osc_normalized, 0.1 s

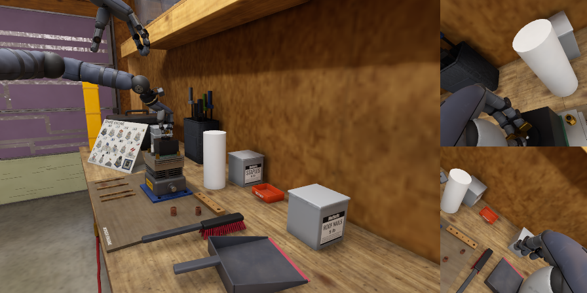R 435 72 573, 0 0 -100, 100 0 0, 96, tips 15 -12 123, 21 106 124, 4 106 125, -13 107 122, -28 104 102. L 670 419 293, 0 0 -100, -94 -34 0, 6, tips 15 -35 124, 24 -58 126, 6 -54 125, -10 -42 56, -22 -42 51. Base. Camera 290 -642 482, 52 82 -23, 85 -53 1

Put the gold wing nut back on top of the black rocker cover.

[0.000, 0.000, 0.000, 0.000, 0.000, 0.000, -1.00, 0.000, 0.000, 0.000, 0.000, 0.000, 0.000, 0.000, 0.000, 0.000, 0.000, 0.000, 0.000, 0.000, 0.000, 0.000, 0.001, 0.001, -0.008, 0.000, 0.000, -0.007, 1.00, 0.000, 0.000, 0.000, 0.000, 0.000, 0.000, 0.000, 0.000, 0.000, 0.000, 0.000, 0.000, 0.000, 0.000, 0.000, 0.000, 0.000, 0.000]
